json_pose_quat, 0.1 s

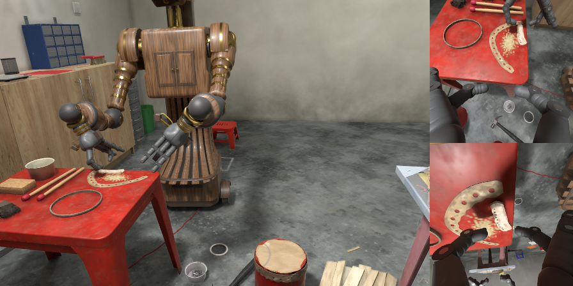R 583 -211 522, 1 44 -90, -99 13 5, 43, tips 0 -32 129, 23 102 130, 0 29 131, -23 100 131. L 663 17 585, -1 -69 -72, -100 8 -6, 41, tips 0 30 129, 23 -103 129, 0 -28 131, -23 -103 129. Camera 1620 317 980, -94 -9 -34, -8 100 -5
{"right": {"position": [0.583, -0.211, 0.522], "rotation": [0.153, -0.637, 0.737, 0.167], "gripper": 0.043, "thumb": [0.000, -0.032, 0.129], "index": [0.023, 0.102, 0.130], "middle": [0.000, 0.029, 0.131], "ring": [-0.023, 0.100, 0.131]}, "left": {"position": [0.663, 0.017, 0.585], "rotation": [0.255, 0.622, -0.688, 0.275], "gripper": 0.041, "thumb": [0.000, 0.030, 0.129], "index": [0.023, -0.103, 0.129], "middle": [0.000, -0.028, 0.131], "ring": [-0.023, -0.103, 0.129]}}

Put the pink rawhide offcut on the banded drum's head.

{"right": {"position": [0.582, -0.209, 0.510], "rotation": [0.153, -0.638, 0.737, 0.167], "gripper": 0.044, "thumb": [0.000, -0.031, 0.129], "index": [0.023, 0.103, 0.129], "middle": [0.000, 0.030, 0.131], "ring": [-0.023, 0.104, 0.128]}, "left": {"position": [0.662, 0.018, 0.586], "rotation": [0.254, 0.621, -0.688, 0.276], "index": [0.023, -0.102, 0.129], "middle": [0.000, -0.029, 0.131], "ring": [-0.023, -0.102, 0.129]}}
